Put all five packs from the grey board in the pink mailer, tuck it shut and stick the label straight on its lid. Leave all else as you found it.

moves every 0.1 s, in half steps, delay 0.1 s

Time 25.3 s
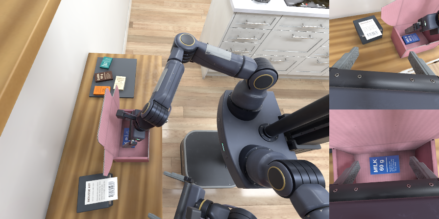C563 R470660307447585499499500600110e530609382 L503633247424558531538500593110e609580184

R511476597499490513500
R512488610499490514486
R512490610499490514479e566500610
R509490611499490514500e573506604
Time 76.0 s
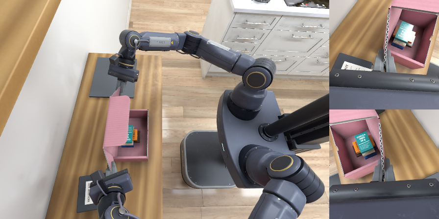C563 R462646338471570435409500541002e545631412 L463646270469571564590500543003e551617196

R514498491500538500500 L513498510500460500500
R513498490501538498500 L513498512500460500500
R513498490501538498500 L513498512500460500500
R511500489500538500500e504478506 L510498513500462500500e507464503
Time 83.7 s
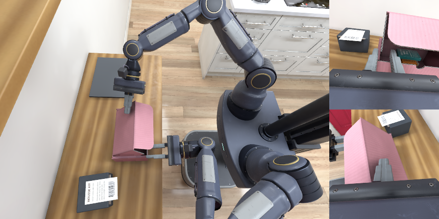C563 R473640317488561422401500515000e547581396 L495655282401515498497497600026e536609217

L546470508494516465500
L534460529494512465500
L518450552497506464500
L495446567498500467500
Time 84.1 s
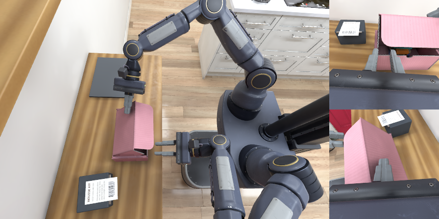C563 R473640317488561422401500515000e547581396 L501647287408539505505500600026e543593215

L478450571498494471500
L464464557499490480500
L459484538501488487500
R504500500 L466508515
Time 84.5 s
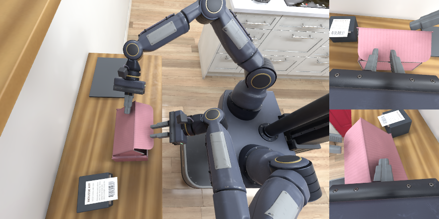C563 R473640317488561421401500515000e547581396 L494640299415553499499500600026e540587225

R504500500502500501500 L477524504500496500500
R506502500 L482530497
R508502501 L479530498
R508502501 L479526498
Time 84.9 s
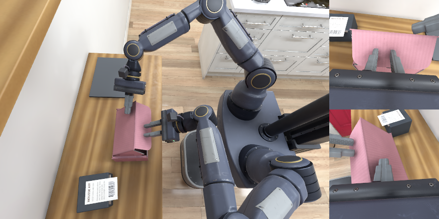C563 R473641317488561422401500515000e547581396 L489645300415553498497500600026e537591227

R506502500 L481522499
L487512499
L496506499
hold
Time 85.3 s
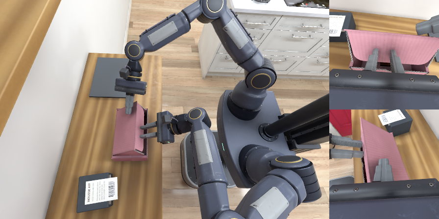C563 R474641317488561422401500515000e548581396 L487648300415553498497500600026e536593227

hold
R509504499 L504506500
R515510500 L509514499
R518514498 L513520501
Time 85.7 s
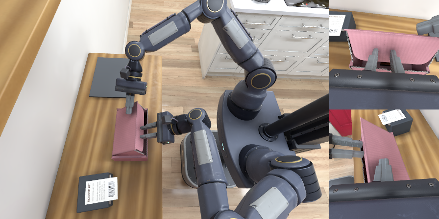C563 R475642317488561422401500515000e548581397 L487650300415553498498500600026e536594227

R518514498 L513520501
R518514498 L511518500
R518514498 L512518498
R517514500 L511518500
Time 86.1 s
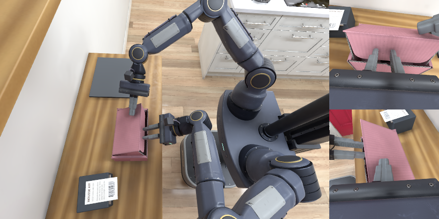C563 R477645317488561422401500515000e549581398 L490654300415553498497500600026e535596228

R517516500 L513516499498502499500
R517520500 L523500485493504501500
R517524500 L535482471486508503500
R517526500 L544468459477514504500
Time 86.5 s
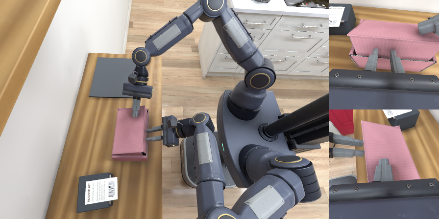C563 R480650317488561422401500515000e549582400 L494654297415552498501505600026e536594227

R515528500e496518511 L545466451468518504500e537450465
R512526498 L526474452465518506500
R509526499 L502488458465518507503
R509524499 L483498463465516507500
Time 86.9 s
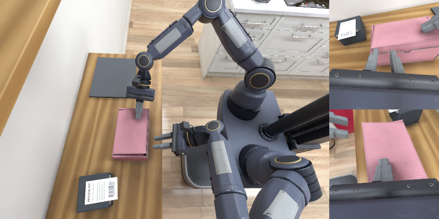C563 R482655317488561422401500515000e548585402 L499649288412548498513528595026e543585221

R506522500 L475500464465516507500
R504518500 L475500466467516508500
R504516500 L475502466465518507500
L475502466465518506500
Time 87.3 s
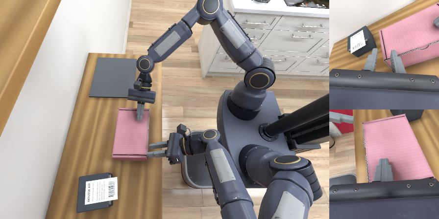C563 R483659317488561422401500515000e548587402 L494650281409542497522552582029e547581218

L475502466467516506503
R500500500 L475502466467516508500
L475502466465518507500
L475502466465518507500
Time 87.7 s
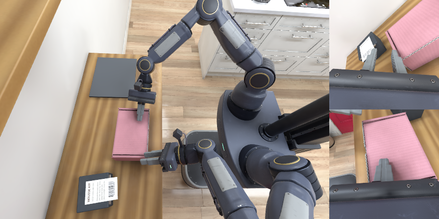C563 R483660317488561422401500515000e548587402 L488651274407537498528572564032e551578216

L477502467465516507500
L477502467465516507500
L474502468467518508503
L475504466467518506500
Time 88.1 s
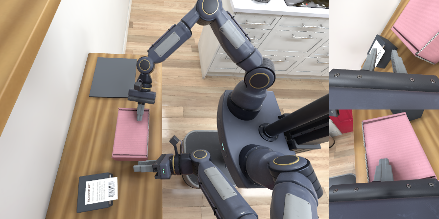C563 R483660317488561422401500515000e548587402 L482652267405532501530587540032e553576214

L476504463467516508500
L481506450466516510500
L487510437468516511500
L491510436473514509500
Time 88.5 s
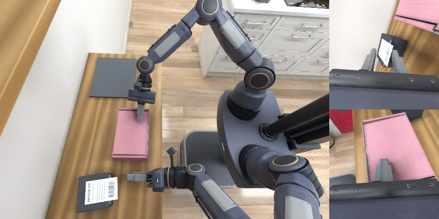C563 R483660317488561422401500515000e548587402 L478653256404527505527595514035e557576210

L497510447480510507500
L499504470489506506500
L502502490
hold
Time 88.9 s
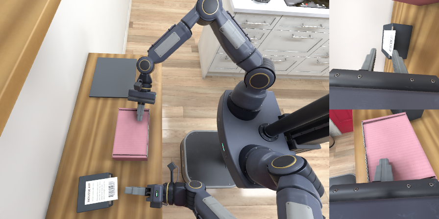C563 R483660317488561422401500515000e548587402 L477655249403524508524597503035e559577206

hold
R502480501 L484512502500500500497
R501464503 L468526504500500500496
R492458510 L462530504
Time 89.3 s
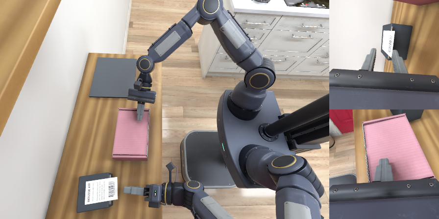C563 R483656317488561422401500515000e549585402 L474658249403524508524597503035e556580207

R485462522 L464526503
R476468533499500502500 L467520502
R474472539499500504500 L471514503
R471474540 L473510504
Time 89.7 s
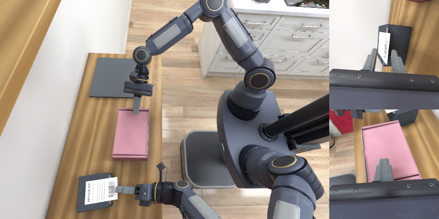C563 R478650323488561422401499515000e550583402 L466662250403524508524597503031e551586207

R474476539501500503500 L475506503
R484486524 L487502501
R494492509
hold
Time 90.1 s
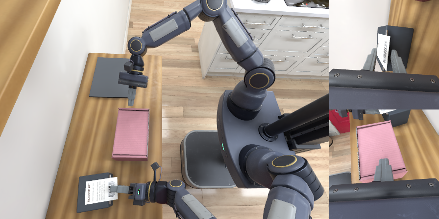C563 R474647329487561422401498515000e550583402 L463663250403524508524597503031e550588208

L503498499500500500470
hold
hold
hold
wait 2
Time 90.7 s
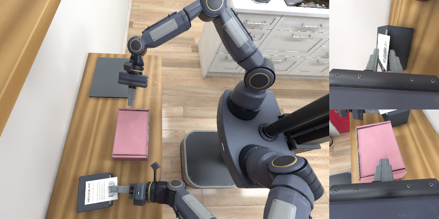C563 R474646329487561422401498515000e550583402 L463663250403524508524597503008e550588208

hold
hold
hold
hold
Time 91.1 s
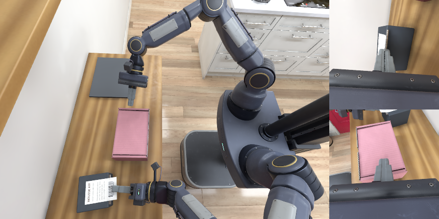C563 R474646329487561422401498515000e550583402 L463663250403523508524597503000e550588208

L504488501
L506476502
L509460506
R504498501 L512452509
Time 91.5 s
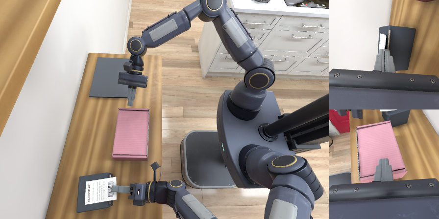C563 R474647329487561422401498515000e550583402 L463660251403524508524597503000e552584209

L511446515
L513444522
L518450535500502500500
L526458549500506500500
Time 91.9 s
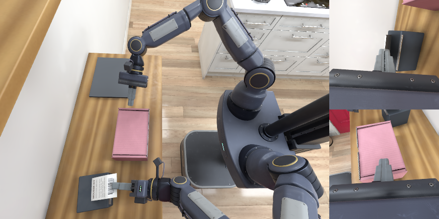C563 R474647329487561422401498515000e550583402 L465650254403524508524597503000e556575212

L536472571500508500500
L544482584500510500500
L549492593502510501500
L549496593500510500500
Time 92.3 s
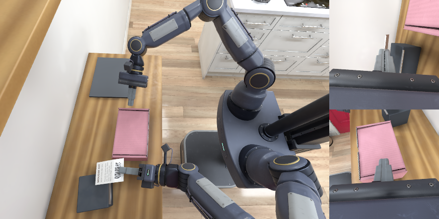C563 R474647329487561422401498515000e550583402 L473644269404524514525597502000e555571218

L546500589500510500500
L540500583499510502500
L531506575
L521510566500504500500
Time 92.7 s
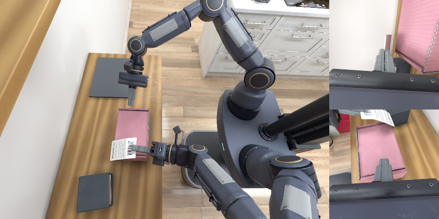C563 R474647329487561422401498515000e550583402 L482645288405524520524597500000e548573227

L515514560
L507516552
L504520549
L504520545
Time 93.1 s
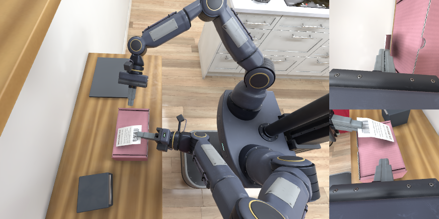C563 R474647329487561422401498515000e550583402 L484648300405524521524597500000e541578235

L504512527
hold
hold
hold
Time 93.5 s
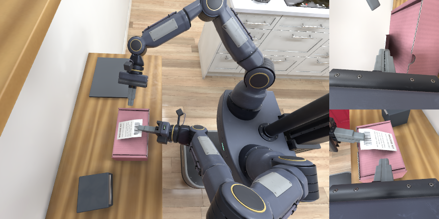C563 R474647329487561422401498515000e550583402 L484651305405524521524597500000e539580239

L501498498
hold
L500498496
L500498496
hold
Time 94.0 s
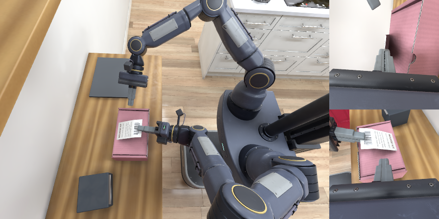C563 R474647329487561422401498515000e550583402 L483650305405524521524597500000e539580238

hold
R503504475499502502500 L506512500501500492500
R504510452 L511526500501500481500
R506512438500502500500e481508482 L510526497499500476500
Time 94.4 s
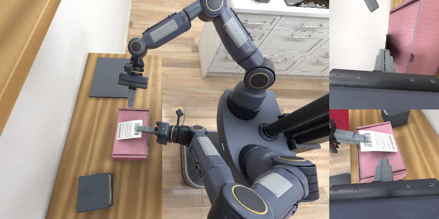C563 R474648324486561422401497516000e549583401 L484653305407530521530595500000e539579238

R505512439500504500500 L506518496499500476500
R506512442500504500500 L504514500500500474500
R504516446 L504512500500500472500
R502518451500502500500 L504510500500502474500
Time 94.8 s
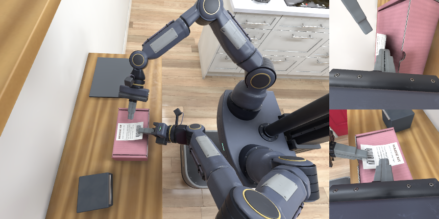C563 R475651312485561422402498518000e545584396 L485657304414547521548588500000e543575236

R502522458 L504506500499502476500
R503524465 L504504501500500485500
R502522473 L504500501500500494500
R502518484
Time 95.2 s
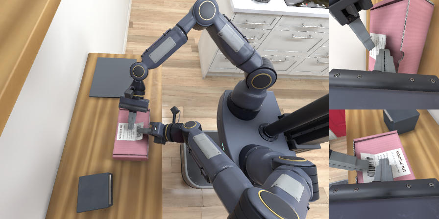C563 R475656305484561422402498518000e542587393 L485658305420556521557582499000e545572236

R501516492
R501514498
R503514499 L503500499500500500512
R503508499
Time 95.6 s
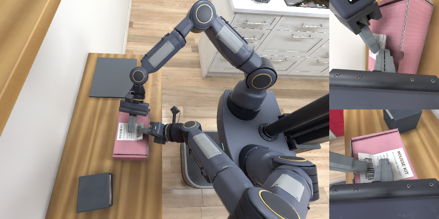C563 R475659303484561422402497518000e540589392 L485658305420556521558582499000e545571236

hold
hold
hold
hold
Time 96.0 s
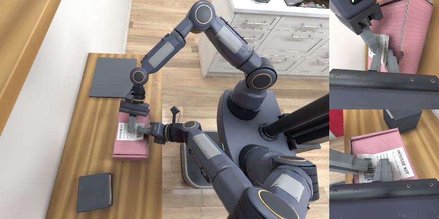C563 R475659303484561422402497518000e540589392 L485658305420556522558582499012e545572236

L504496500
L516492498
L529488498e509494493
L537484500
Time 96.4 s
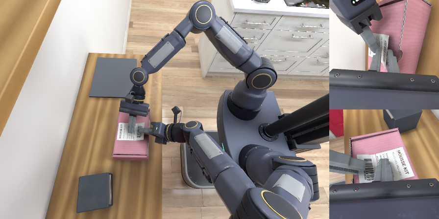C563 R475659303484561422402497518000e540589392 L488657305420556522558582499012e546571236

L535486499
L523490501
hold
L503500499
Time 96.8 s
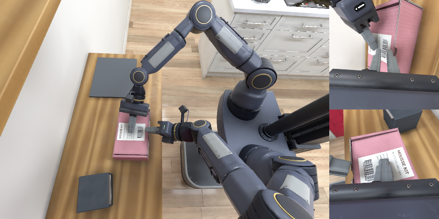C563 R475659303484561422402497518000e540589392 L493655305420556522558582499012e548569235

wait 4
L502500501
hold
hold
L503498499
hold
R504502501500500500540 L511490489500500504508
R504502501500500500540 L524476473501500509500
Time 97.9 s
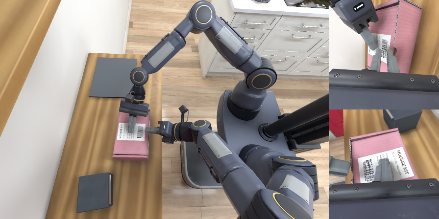C563 R475659303484561422402497518000e540589392 L493655304420556522558582499012e549568235

R503502499503500499540 L533464459502500512517
R503502499503500499540 L534460451504498510500
R502504501500500500540 L531464444508492507535
R504504501500500500540 L525468437512488503500
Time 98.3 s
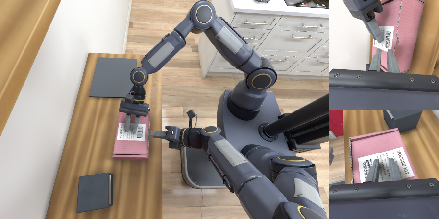C563 R475659303484561422402497518035e540589392 L499648296416550522551586502012e558563228

R504504501501500498538 L520470428519484497540
L516472422523480492540
L513474419525476491540
L514474417526474489540
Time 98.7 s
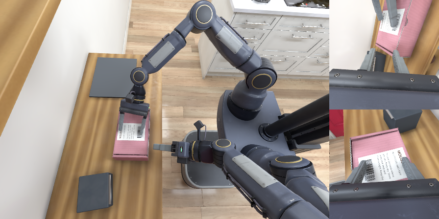C563 R475659303484561422402497518080e540589392 L503643281415550518553583520052e575555219

R504490501 L513476423523478490540
R505468504 L512480438520482493526
R507450520500506500504 L507488462513488494500
R513450548498514499500 L505494483
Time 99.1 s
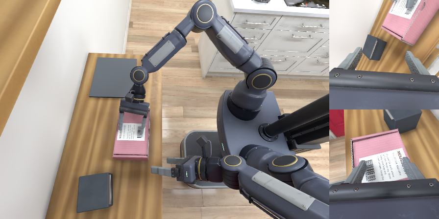C563 R475655304484561422402498519080e543585393 L505638266416553514553574541100e591550219

R520456575498522499509 L501496496
R525460589496524500500e571462560 L502498501
R528462597496526500506e577464561
R529464600496528499500e582464554
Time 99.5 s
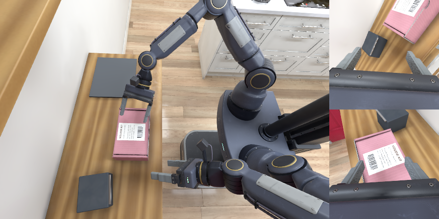C563 R479646320472559425406498534093e557576404 L505638265416553513553573542100e592549219

R528464597496528499505
R527466599497528501500
R525470588497524501500
R521474571498518499500
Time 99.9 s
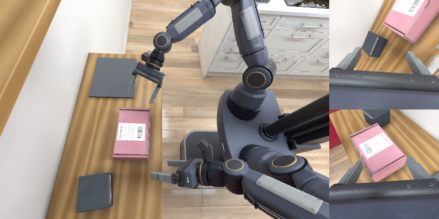C563 R484639340457558431415499552098e575569412 L505638265416553513553573542100e592549219

R514482546498512499500
R507492520
R503498503500502500503
hold
